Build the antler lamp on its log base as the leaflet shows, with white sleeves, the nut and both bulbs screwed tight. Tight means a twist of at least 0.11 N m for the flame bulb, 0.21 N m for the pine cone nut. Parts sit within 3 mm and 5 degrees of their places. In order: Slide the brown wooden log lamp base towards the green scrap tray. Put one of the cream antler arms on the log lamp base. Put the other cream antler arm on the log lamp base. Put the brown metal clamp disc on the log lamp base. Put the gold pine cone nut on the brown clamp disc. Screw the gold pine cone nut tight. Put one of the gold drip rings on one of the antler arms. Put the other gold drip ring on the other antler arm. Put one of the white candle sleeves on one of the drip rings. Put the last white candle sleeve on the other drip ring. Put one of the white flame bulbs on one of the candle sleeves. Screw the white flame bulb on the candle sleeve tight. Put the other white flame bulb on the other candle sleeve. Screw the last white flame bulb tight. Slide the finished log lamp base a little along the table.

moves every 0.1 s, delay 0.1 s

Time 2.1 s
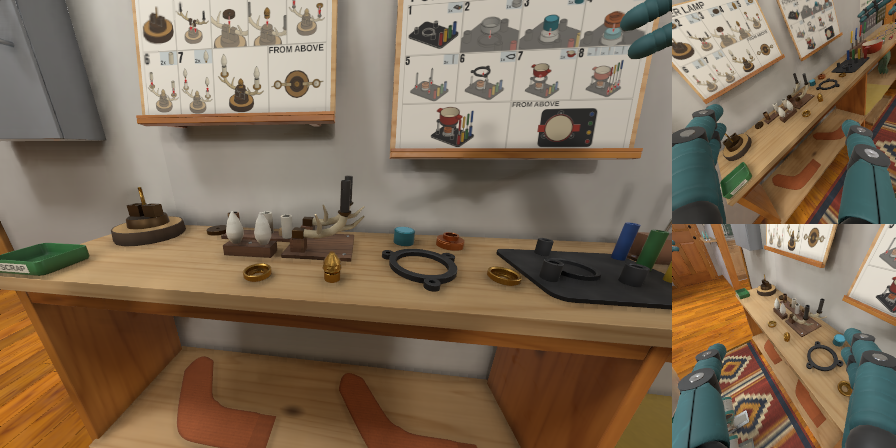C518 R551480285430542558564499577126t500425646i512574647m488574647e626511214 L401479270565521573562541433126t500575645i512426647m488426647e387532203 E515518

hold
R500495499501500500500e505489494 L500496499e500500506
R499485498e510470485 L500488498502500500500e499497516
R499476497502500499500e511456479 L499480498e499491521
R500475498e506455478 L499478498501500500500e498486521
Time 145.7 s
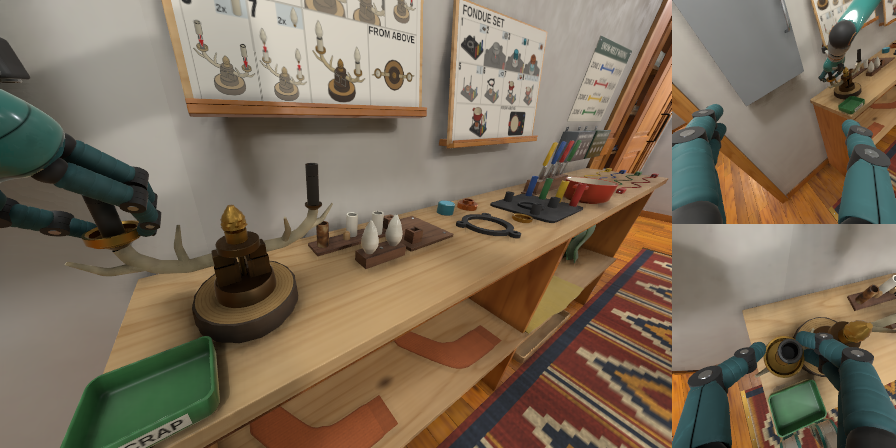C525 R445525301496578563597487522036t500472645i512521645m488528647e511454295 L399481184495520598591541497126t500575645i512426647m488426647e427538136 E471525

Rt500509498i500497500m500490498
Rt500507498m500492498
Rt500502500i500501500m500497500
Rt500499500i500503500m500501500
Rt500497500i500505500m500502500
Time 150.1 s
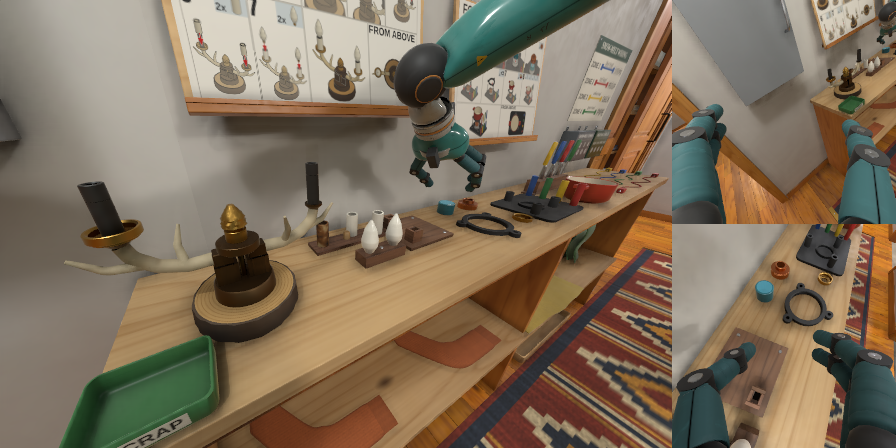C525 R565531364553571546577483438063t500460645i512540646m488540647e591452310 L399480184495520598591541497126t500575645i512426647m488426647e427538136 E471525

R551518522501507499500
R552517522501506499500e513508496
R553517521502506498500e510508497
R554518519502506498500e509510497
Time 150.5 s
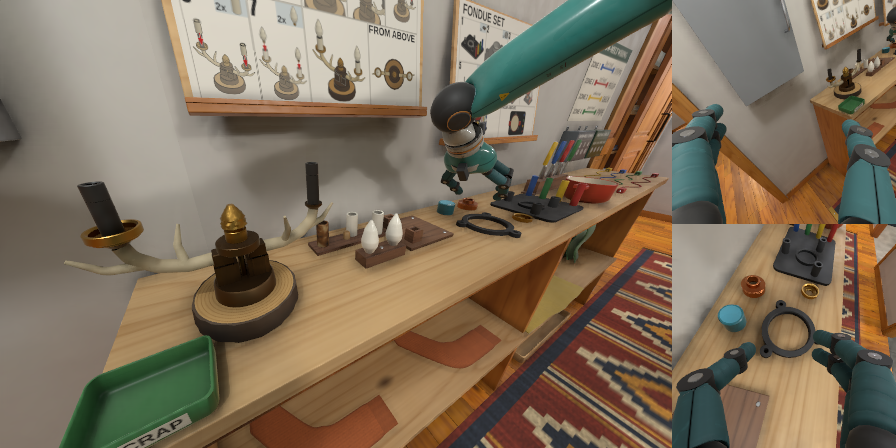C525 R591540375560569541568482429063t500460645i512540646m488540647e599457307 L399480184495520598591541497126t500575645i512426647m488426647e427538136 E471525

R553518518502506499500e508512498
R553517518503506499500e506513499
R553518517502506498500
R548514515502505498500
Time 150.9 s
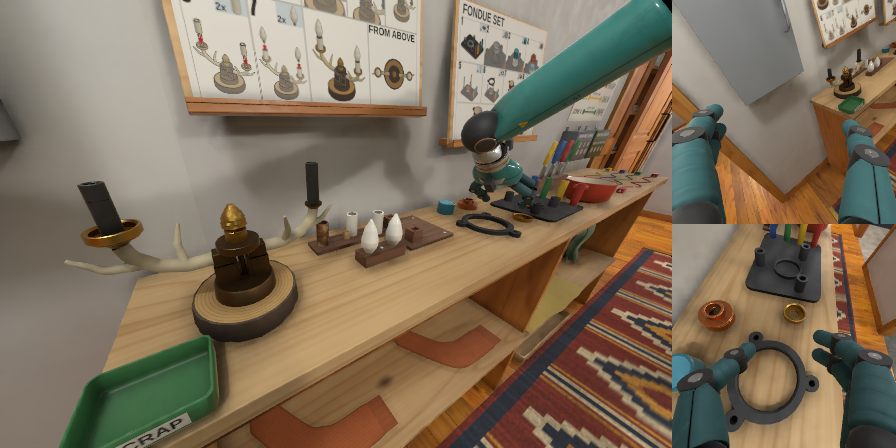C525 R615547382566566537561483422063t500460645i512540646m488540647e601463307 L399480184495520598591541497126t500575645i512426647m488426647e427538136 E471525

R539512512502503499500
R527509509502502499500
R517506506
R508503502
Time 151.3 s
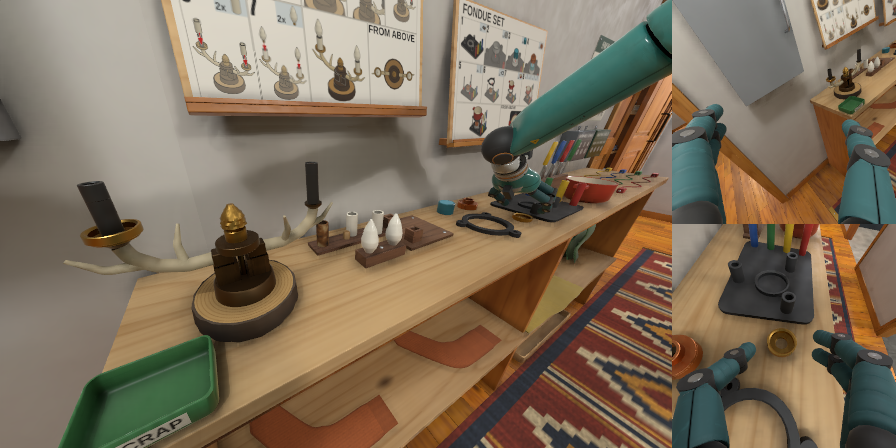C525 R627551386568564536558484420063t500460645i512540646m488540647e602467307 L399480184495520598591541497126t500575645i512426647m488426647e427538136 E471525

hold
hold
hold
R503503503t500505500i500495500m500495500
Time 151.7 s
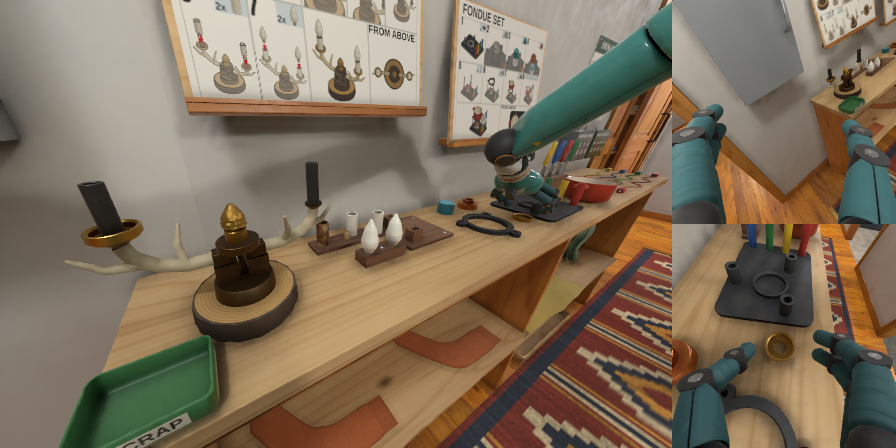C525 R628552386568564536558484420063t500460645i512540646m488540647e602468307 L399480184495520598591541497126t500575645i512426647m488426647e427538136 E471525

R507506506
R509509507t500501500i500499500m500500499
R508511508t500504499i500497500m500497499
R506510505t500501500i500498500m500498500
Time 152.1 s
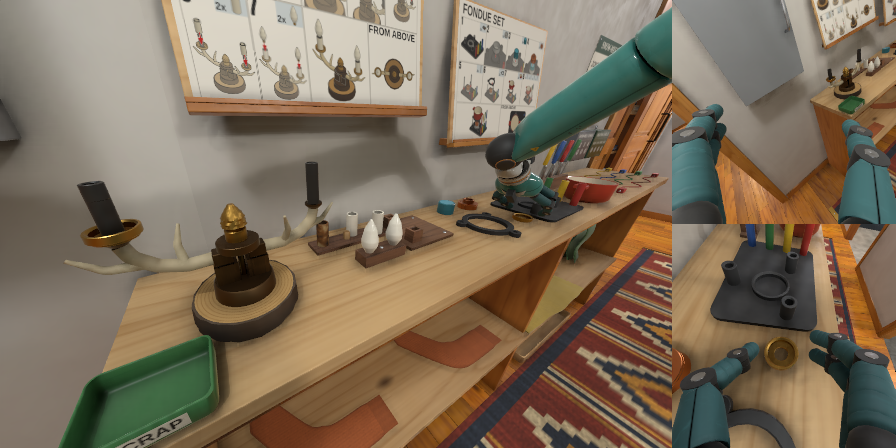C525 R632555389568564536558484420056t500463645i512536646m488536646e600473308 L399480184495520598591541497126t500575645i512426647m488426647e427538136 E471525

R503507503501500500500t500505500i500496500m500496500
R501504501t500509499i500493499m500493499
R500502500t500499500i500500501m500500501
Ri500502500m500502500
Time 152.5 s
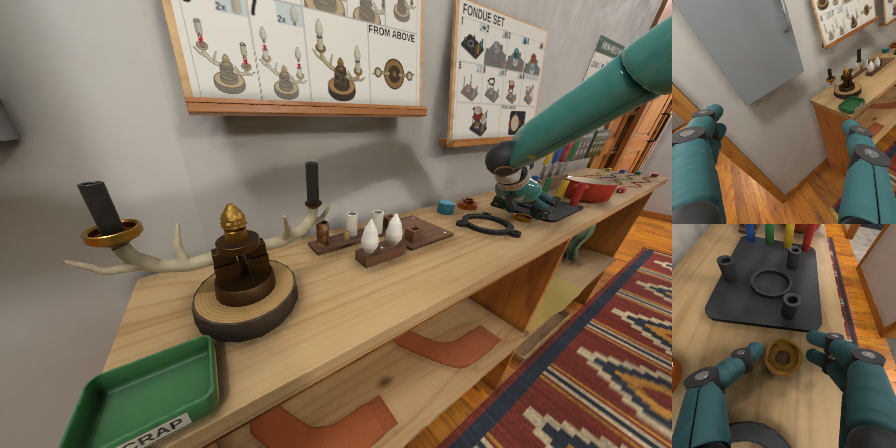C525 R633557390568564536558484420044t500470645i512531646m488531646e599475309 L399480184495520598591541497126t500575645i512426647m488426647e427538136 E471525

hold
hold
R500501500
R500503500
R500505500
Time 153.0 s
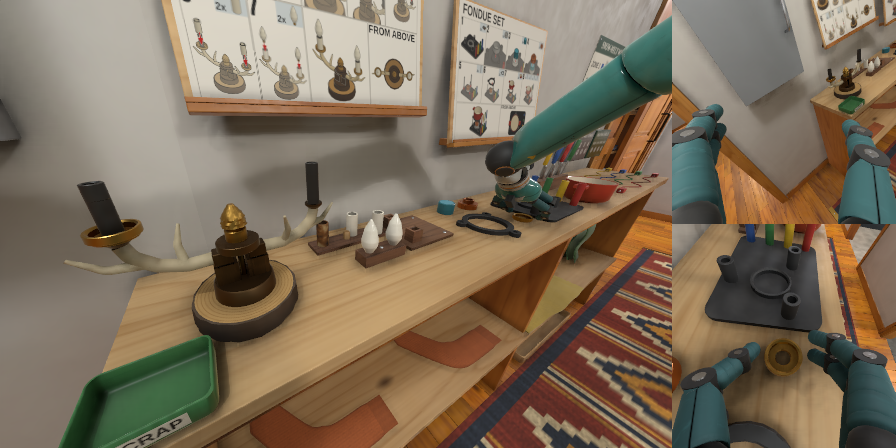C525 R633557390568564536558484420052t500465645i512534646m488534646e599475309 L399480184495520598591541497126t500575645i512426647m488426647e427538136 E471525

R500505500
R500505500
R500505500
R500500500
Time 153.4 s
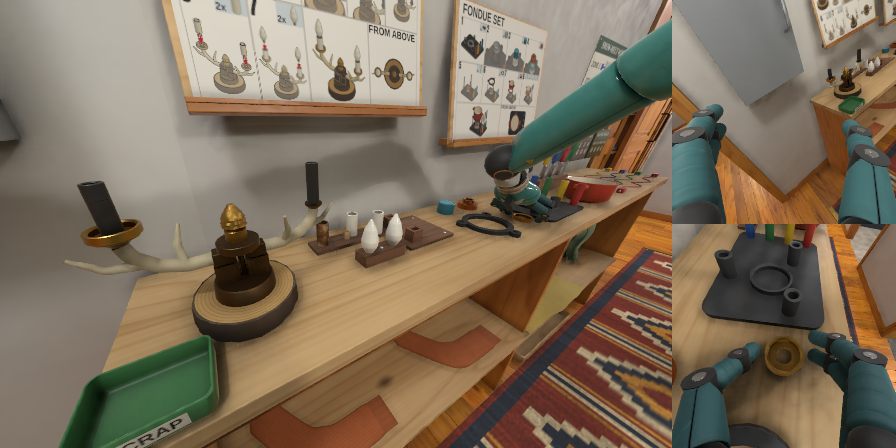C525 R633559390568564536558484420052t500465645i512534646m488534646e598477309 L399480184495520598591541497126t500575645i512426647m488426647e427538136 E471525

hold
hold
hold
Rt500499501
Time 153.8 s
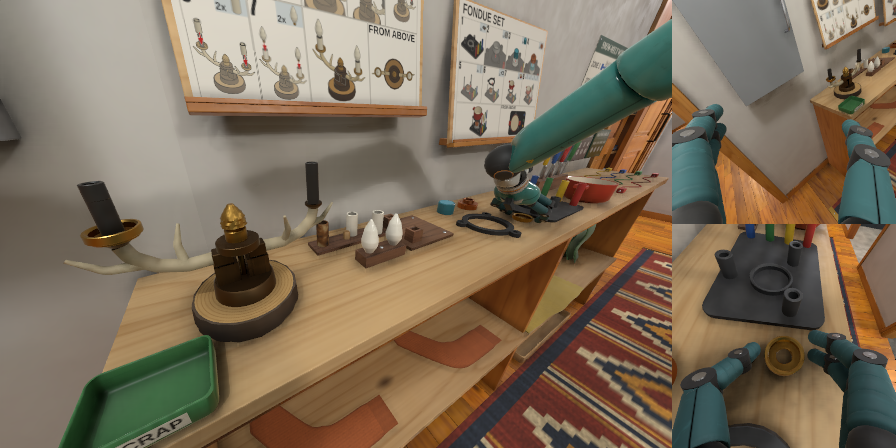C525 R633559390568564536558484420052t500465645i512534646m488534646e598476309 L399480184495520598591541497126t500575645i512426647m488426647e427538136 E471525

hold
Rt500504500i500496500m500496500
R500501500499500500500t500505500i500495500m500495500
Rt500505500
R500502499t500505500i500495500m500495500
R501502499t500505500i500496500m500495500
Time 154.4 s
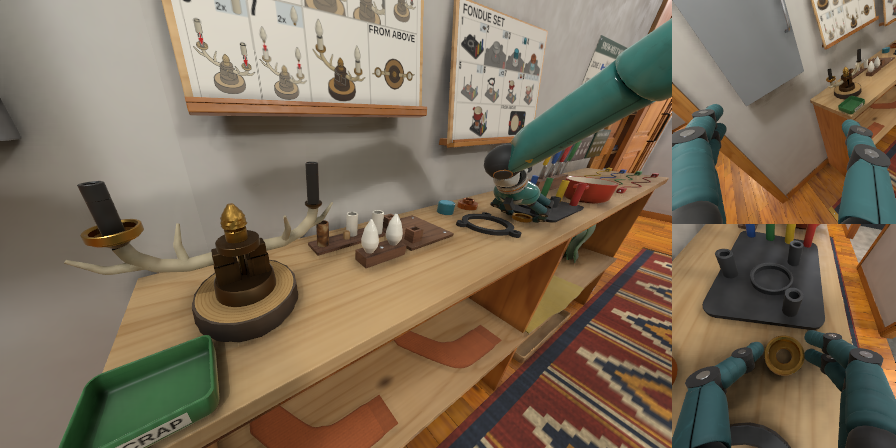C525 R632559390568564536558484420043t500469646i512530646m488530646e598477309 L399480184495520598591541497126t500575645i512426647m488426647e427538136 E471525

Rt500505500i500495500
Rt500503499i500499500m500498500
Rt500508498i500496499m500494499
Rt500513496i500494498m500490498
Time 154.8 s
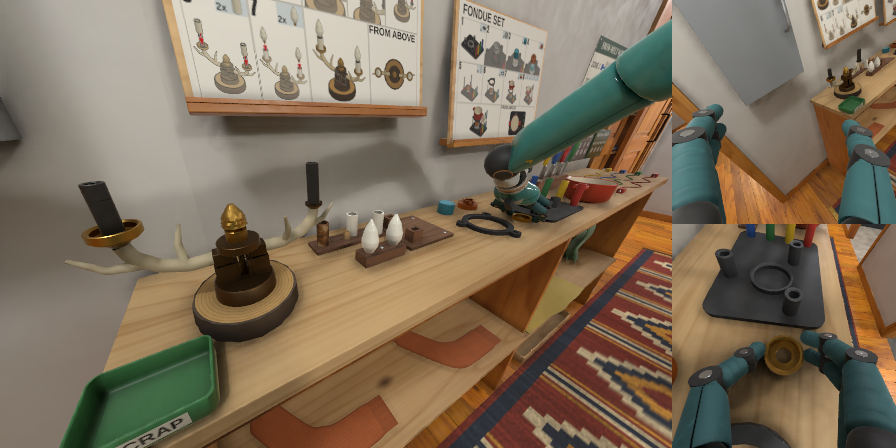C525 R633559390568564536558484420039t500471645i512526646m488529647e598477309 L399480184495520598591541497126t500575645i512426647m488426647e427538136 E471525

Ri500493498m500490497
R501499500t500513497i500494499m500487497
R500496500m500486497
R498490500t500509498i500499500m500486497
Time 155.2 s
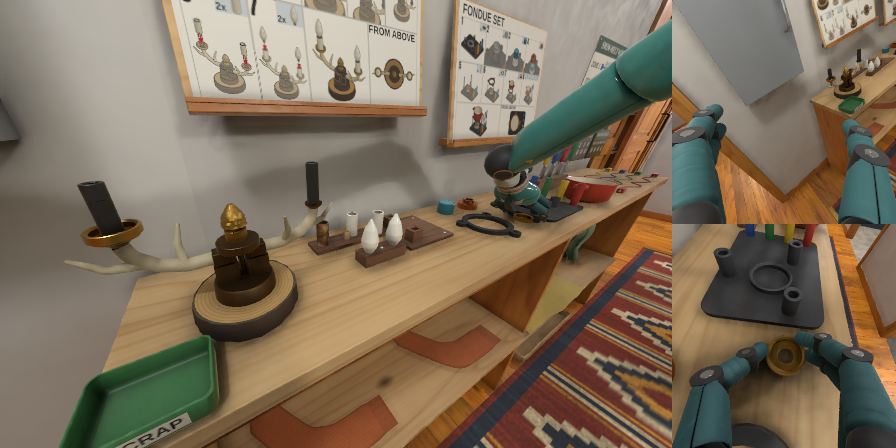C525 R633559390568564536558484420033t500474645i512519644m488530647e598477309 L399480184495520598591541497126t500575645i512426647m488426647e427538136 E471525

R494484498500499500500t500504499i500503501m500489498
R478478493500496500500t500502500i500505502m500492499
R460474488500494500500i500505501m500491498
R448476485500494500500t500504499i500502500
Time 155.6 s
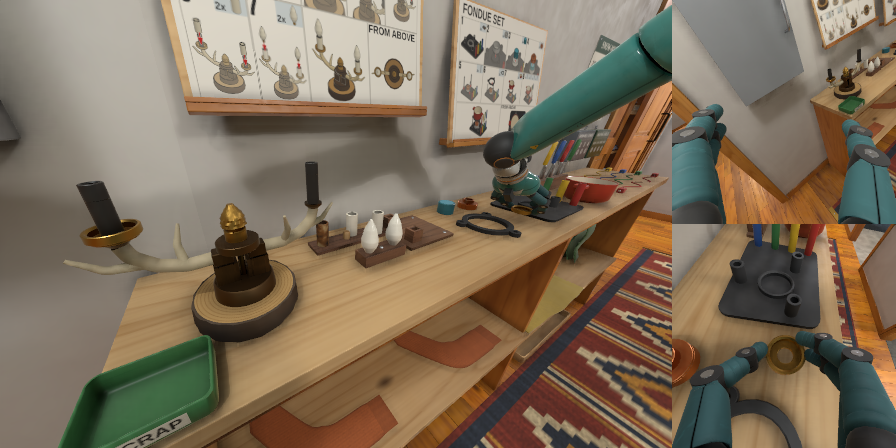C525 R626552388566564538561484422036t500473646i512521646m488530647e601470308 L399480184495520598591541497126t500575645i512426647m488426647e427538136 E471525

R445481484500495500500t500506498m500491498
R444483483500495500500t500507498i500498500m500491498
R445484482500495500500t500510497i500497499m500489497e492486502
R446484482500494500500t500511497i500496499m500487497e489487504
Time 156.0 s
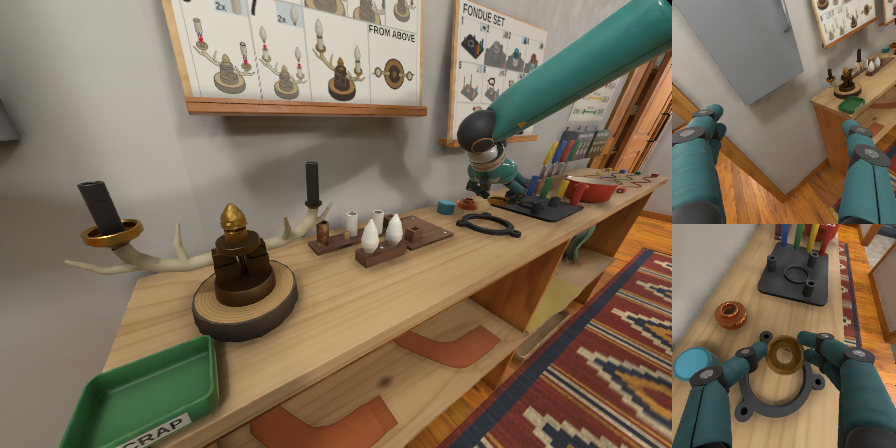C525 R602543381563564544567484428036t500473645i512522645m488529647e602461307 L399480184495520598591541497126t500575645i512426647m488426647e427538136 E471525

R447484481499494500500t500512497i500496499m500486497e488489504
R448483480499493500500e487491504
R448482480500493500500e485491505
R447484479500493500500t500508498i500501500m500489498e482492506
